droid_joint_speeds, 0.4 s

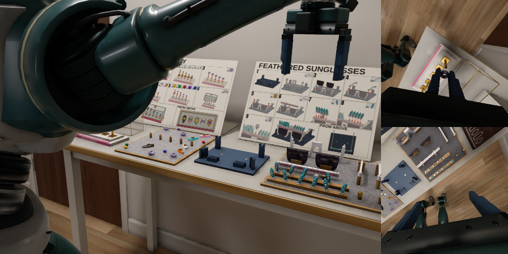R joints 125 44 -110 86 -66 97 -141, 489 -257 297, 0 0 -100, 0 -100 0, 110. L joints 93 106 -94 114 -91 90 -41, 283 512 112, 0 0 -100, 75 66 0, 19. Torso joints 333. Base. Camera -120 -647 376, 58 76 -28, 79 -61 1

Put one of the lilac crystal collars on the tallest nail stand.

[0.00, 0.00, 0.00, 0.00, 0.00, 0.00, 0.00, 0.00, -0.02, 0.02, -0.03, -0.03, 0.00, -0.05, -0.07, 0.91, 0.000, 0.000, 0.000, 0.000]
